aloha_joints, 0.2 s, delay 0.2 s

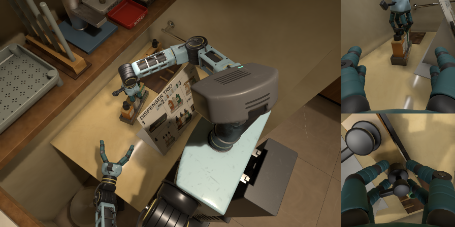R joints 70 36 -86 89 64 -82 77, 523 -168 145, 13 -10 -99, 92 -35 15, 25, tips 19 -21 131, 19 20 131, -19 20 131, -19 -20 131. L joints 5 58 -50 104 -4 31 122, 408 98 164, 44 -90 -7, -89 -43 -13, 112, tips 19 66 131, 19 -66 131, -19 -66 131, -19 66 131. Torso joints 809. Base. Camera 85 240 1099, 20 -40 -90, -85 -52 4
[0.081, 1.012, -0.872, 1.817, -0.063, 0.535, 2.138, 1.00, 0.019, 0.066, 0.131, 0.019, -0.066, 0.131, -0.019, -0.066, 0.131, -0.019, 0.066, 0.131, 1.218, 0.620, -1.509, 1.552, 1.119, -1.432, 1.336, 0.22, 0.019, -0.021, 0.131, 0.019, 0.020, 0.131, -0.019, 0.020, 0.131, -0.019, -0.020, 0.131, 0.809, 0.000, 0.000, 0.000]

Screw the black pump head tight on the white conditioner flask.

[0.081, 1.012, -0.872, 1.817, -0.062, 0.535, 2.137, 1.00, 0.019, 0.066, 0.131, 0.019, -0.066, 0.131, -0.019, -0.066, 0.131, -0.019, 0.066, 0.131, 1.209, 0.611, -1.461, 1.435, 1.284, -1.428, 1.057, 0.22, 0.019, -0.020, 0.131, 0.019, 0.018, 0.131, -0.019, 0.019, 0.131, -0.019, -0.019, 0.131, 0.809, 0.000, 0.000, 0.000]
